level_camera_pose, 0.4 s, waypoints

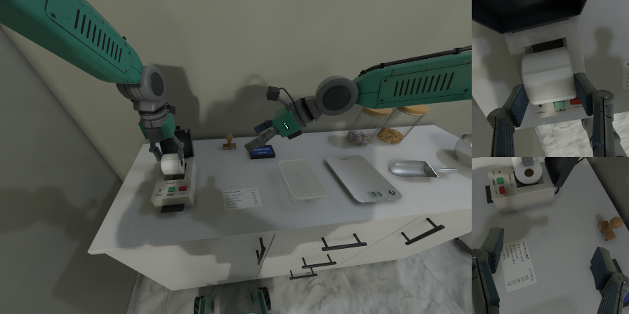R 50 272 375, -74 65 18, 32 10 94, 95. L -207 334 366, 0 100 0, 99 0 11, 53. Camera 478, 0 68 73, 100 0 0
R512568344426565518532510594095 L448584342500600500599500511053

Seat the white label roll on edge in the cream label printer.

R513568344 L448594341500600500599500511043
